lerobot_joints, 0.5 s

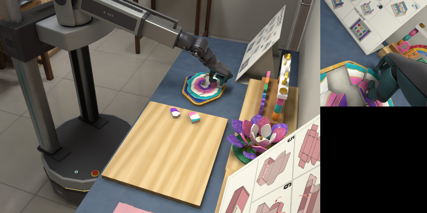R joints -17 73 134 19 -38 -27, 695 253 830, 0 3 -100, 83 55 2, 10, tips 17 26 104, 17 69 105, 7 32 70, -8 29 64, -17 31 56. Torso joints 709. Base. Camera 1160 -957 1682, -44 65 -62, 83 56 0
{"j1.pos": -17.0, "j2.pos": 72.8, "j3.pos": 134.1, "j4.pos": 18.8, "j5.pos": -37.8, "j6.pos": -27.4, "grip.pos": 11, "thumb_x.pos": 17.2, "thumb_y.pos": 25.9, "thumb_z.pos": 104.3, "index_x.pos": 17.3, "index_y.pos": 69.4, "index_z.pos": 105.4, "middle_x.pos": 6.6, "middle_y.pos": 32.4, "middle_z.pos": 69.6, "ring_x.pos": -7.6, "ring_y.pos": 29.0, "ring_z.pos": 63.9, "little_x.pos": -16.8, "little_y.pos": 30.8, "little_z.pos": 56.3, "t1.pos": 709.5, "forward.pos": 0.0, "left.pos": 0.0, "turn_left.pos": 0.0}

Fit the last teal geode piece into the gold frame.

{"j1.pos": -16.9, "j2.pos": 72.1, "j3.pos": 136.4, "j4.pos": 19.1, "j5.pos": -37.1, "j6.pos": -27.9, "grip.pos": 0, "thumb_x.pos": 16.8, "thumb_y.pos": 32.0, "thumb_z.pos": 102.1, "index_x.pos": 18.4, "index_y.pos": 61.5, "index_z.pos": 102.4, "middle_x.pos": 6.6, "middle_y.pos": 32.5, "middle_z.pos": 69.7, "ring_x.pos": -7.9, "ring_y.pos": 29.3, "ring_z.pos": 62.4, "little_x.pos": -16.7, "little_y.pos": 31.1, "little_z.pos": 57.6, "t1.pos": 709.5, "forward.pos": 0.0, "left.pos": 0.0, "turn_left.pos": 0.0}
